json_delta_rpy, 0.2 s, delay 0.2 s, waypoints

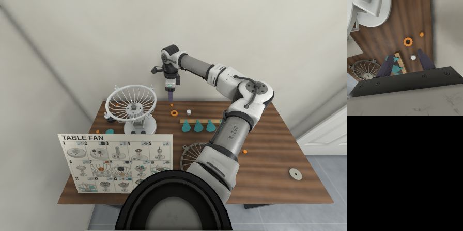R 801 12 184, -1 0 -100, 100 -6 0, 64. Base. Head 0 52. Camera 246 0 699, 62 0 -78, 0 -100 0

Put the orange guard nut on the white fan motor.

{"arm": {"position": {"x": 17.9, "y": -22.0, "z": -50.0}, "rotation": {"roll": 0.0, "pitch": -0.5, "yaw": 4.5}}, "base": {"forward": -0.6, "left": 0.2, "turn_left": 0.0}, "head": {"pan": -0.1, "tilt": -0.1}}
